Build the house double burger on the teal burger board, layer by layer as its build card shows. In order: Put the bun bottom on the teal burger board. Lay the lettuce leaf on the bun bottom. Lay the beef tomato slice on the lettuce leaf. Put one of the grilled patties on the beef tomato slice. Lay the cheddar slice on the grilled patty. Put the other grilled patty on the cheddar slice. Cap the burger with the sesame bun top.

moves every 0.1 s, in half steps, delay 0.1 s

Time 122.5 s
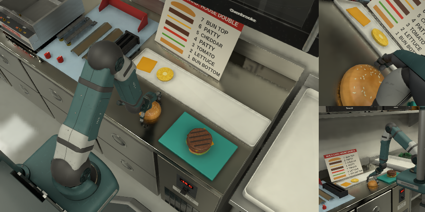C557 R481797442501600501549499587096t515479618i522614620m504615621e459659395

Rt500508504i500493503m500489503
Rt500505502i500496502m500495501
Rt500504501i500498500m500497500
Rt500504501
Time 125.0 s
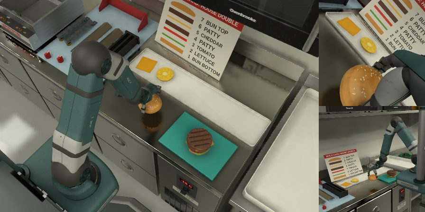C557 R483780440501600501550499586093t516492624i521599625m504599625e454647383

R551472456500516500500
R560470449500520500500
R564474445500522500500
R567480440498522499500
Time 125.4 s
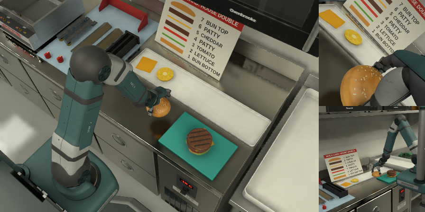C557 R493774432501600501561499579093t516492624i521599625m504599625e455643375

R570488439498522499500
R570494439498522499500
R570496439498522499500
R571498437501522498500
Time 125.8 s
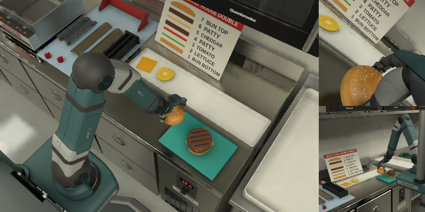C557 R507771419501600501573499568093t516492624i521599625m504599625e458641368

R569500436501522498500
R569500436498522499500
R564502442498518499500
R555504449498516499500
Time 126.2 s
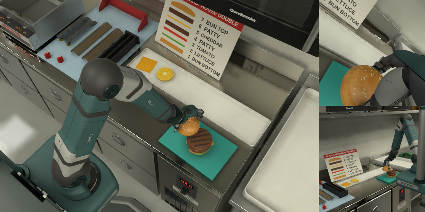C557 R522771407501600501584499555092t516492624i521599625m504599625e464642363

R545510459500514500500
R532518468500510500500
R521526480
R511530488498502499500
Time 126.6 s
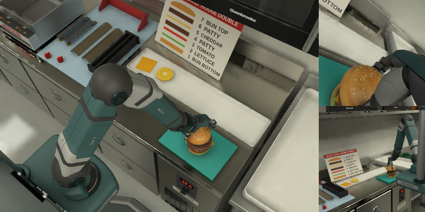C557 R532773399501600501589499546092t516492624i521599625m504599625e469644361

R506528494
R502522497
R501512498
hold
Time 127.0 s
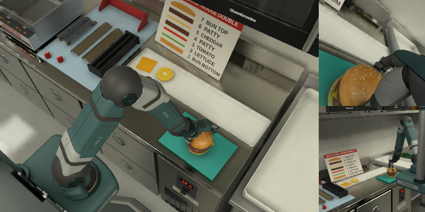C557 R533779397501600500589499545092t516492624i521599625m504599625e474648363

Rm500499500
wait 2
Rt499497499i500504499m500504499
Rt498490496i500512495m500513496
Rt497486493i500517492m500518493
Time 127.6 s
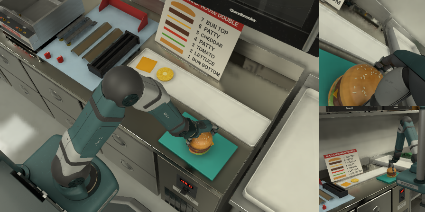C557 R534780397501600500589499545096t515490624i522602625m504601625e475648363

Rt500488493i500514493m500515494
hold
hold
hold
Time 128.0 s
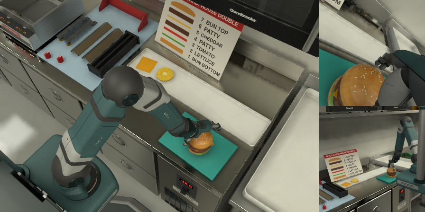C557 R534780397501600500589499545096t515477616i522618617m504618618e475648363

hold
Rt500499500
R500498500
R500486500
R498470499
R497452498
R495436497
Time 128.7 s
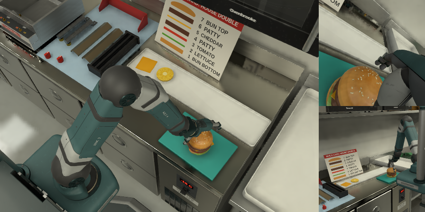C557 R534776397501600500589499545096t515476616i522618617m504618618e472646362

R490422494
R482414492
R473414487
R467418485
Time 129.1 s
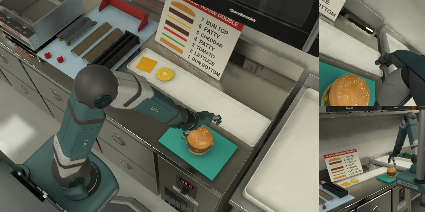C557 R531760396502600500589498545096t515476616i522618617m504618618e459638355

R470430487
R475444488
R482458492
R490472494
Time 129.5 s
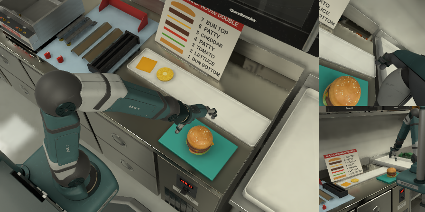C557 R525745392502600500589498545096t515476616i522618617m504618618e442632347

R495488497
hold
hold
hold
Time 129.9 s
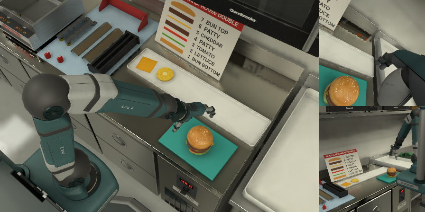C557 R523741392501600500589499545096t515476616i522618617m504618618e438632345

hold
hold
hold
hold
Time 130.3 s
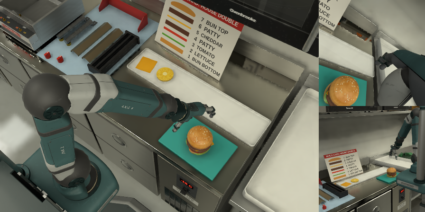C557 R523741392501600500589499545096t515476616i522618617m504618618e438632345

hold
hold
hold
hold
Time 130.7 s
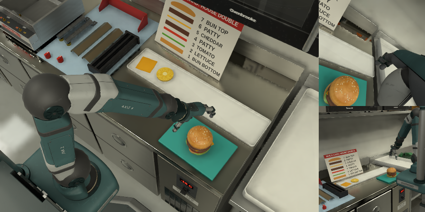C557 R523741392501600500589499545096t515476616i522618617m504618618e438632345

done
